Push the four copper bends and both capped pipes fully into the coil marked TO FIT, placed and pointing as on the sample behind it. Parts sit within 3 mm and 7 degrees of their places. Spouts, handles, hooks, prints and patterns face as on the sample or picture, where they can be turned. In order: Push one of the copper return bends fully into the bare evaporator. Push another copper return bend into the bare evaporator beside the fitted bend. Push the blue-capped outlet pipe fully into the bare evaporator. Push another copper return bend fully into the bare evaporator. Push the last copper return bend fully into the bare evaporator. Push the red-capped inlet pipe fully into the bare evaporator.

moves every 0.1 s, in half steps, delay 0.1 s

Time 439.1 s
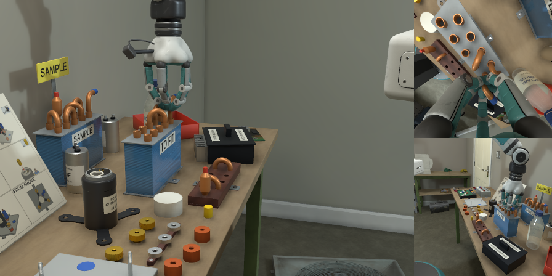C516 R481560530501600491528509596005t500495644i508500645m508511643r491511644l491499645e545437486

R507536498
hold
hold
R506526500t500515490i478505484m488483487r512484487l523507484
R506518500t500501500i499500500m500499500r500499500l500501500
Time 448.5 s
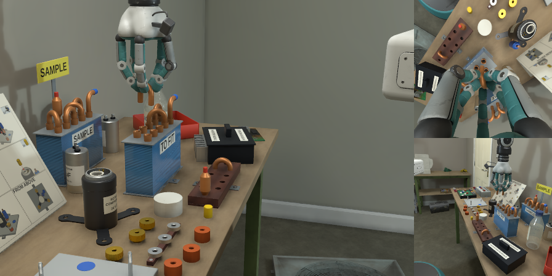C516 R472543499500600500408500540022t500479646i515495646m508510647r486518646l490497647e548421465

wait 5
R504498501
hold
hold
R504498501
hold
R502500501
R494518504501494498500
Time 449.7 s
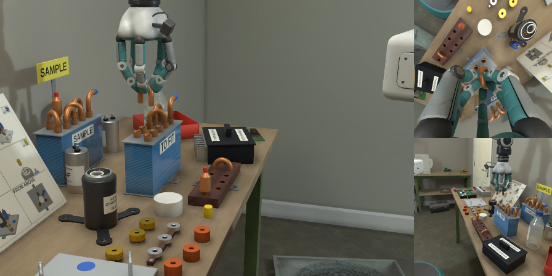C516 R472543499500600500408500540022t500479646i515495646m508510647r486518646l490497647e548421466

R489538507503488497500i494500498m493494496r506495497l508503495
R492556506
R499560502
R504546501
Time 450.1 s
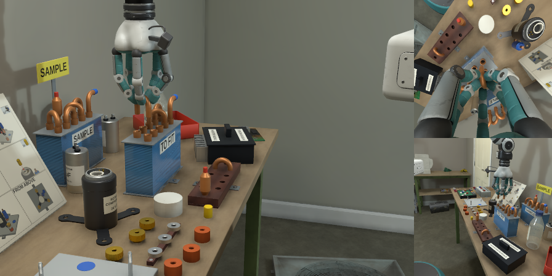C516 R470553500502600501406501535022t500479646i515495646m508510647r486518646l490497647e542428468

R504528501
R502518501
R502512501
R504510499
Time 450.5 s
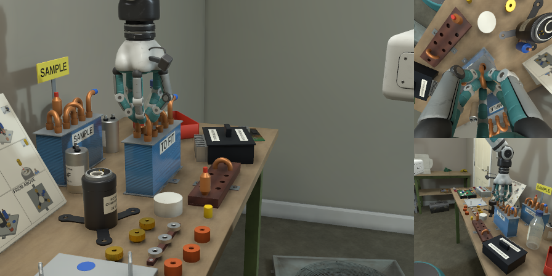C516 R470558500501600502406500535022t500479646i515495646m509510647r486518646l490497646e541430468

hold
hold
hold
R504500499t500502499i497500498m496497497r503498498l504502498
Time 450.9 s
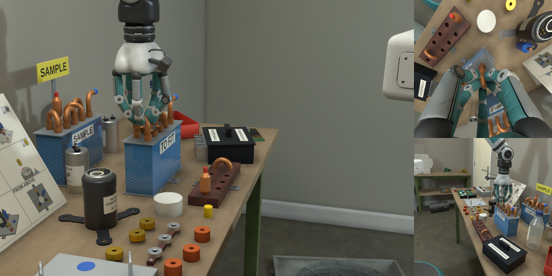C516 R470559500501600502406500535022t500479645i515495646m508510647r486518646l490497646e540430468

R504498499t500499500i499500500m500499500r500499500l501500500
Ri501500500m500501500r500501500l499500500
Rt500499500m500501500r500501500
Rt500499500i501499500m500501500r500501500l499500500
R504498499t500498500i501499500m501501500r499501500l499499500
Rt500496500i505497500m503504499r498504500l496498499
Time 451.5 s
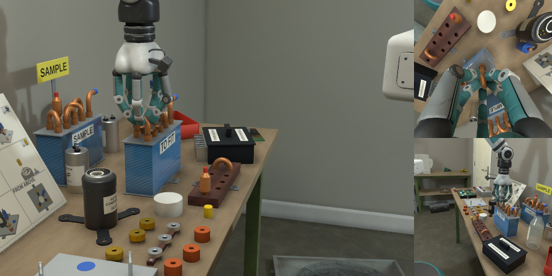C516 R470559500501600502406501535026t500477646i517496646m510512648r485520646l489496647e541430468

Rt500497500i505497500m502503499r497504500
R502492501t500499500i503498500l497499500
R502484501t500499501i500500501m499499500r501500500l500501500
R501478503500494500500t500503501i496501500m497496500r503497500l504502500
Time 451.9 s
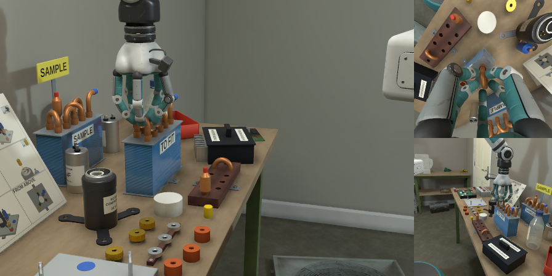C516 R470558500501600502406501535033t500474646i521493646m512515647r482523646l485495646e541429468

R501478503499488502500l504502500
R502482501497482501500t500505500i495502500m496496500r503497500l504501500
R502488501497480501500t500505500i496502500m496496500r503496500l504501500
R501492503499480502500t500505500i495502500m496496500l504501500
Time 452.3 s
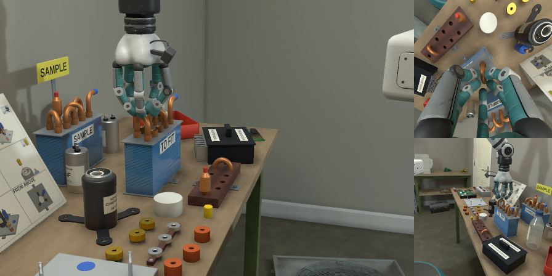C516 R470555500501600501403501525024t500478647i517495647m508511647r485520646l489497646e542428468

R502494501499484502500t500505500i495502500m496495500r503496500l505502500
R502498501498490499500t500505500i495501500m496494502r503496500l506502502
R504500501t500505500i494502500r503496500
R504504501t500505500i494502500r503496500
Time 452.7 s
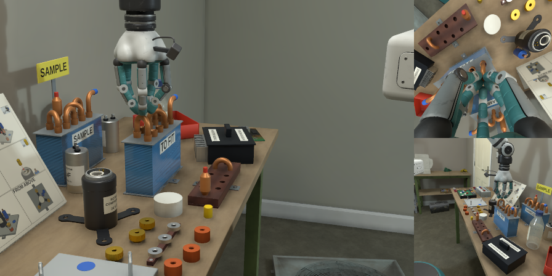C516 R470554500500600500401500515013t500484647i512496647m505507650r489516647l493498649e542428468

R504508499t500506500i492503501m497495498r503496500
R503514499t500506500i492503501r503496500
R504520499t500507499i493503499r503495500
R506528500500500500500t500509498i495502496r504495499l503500499
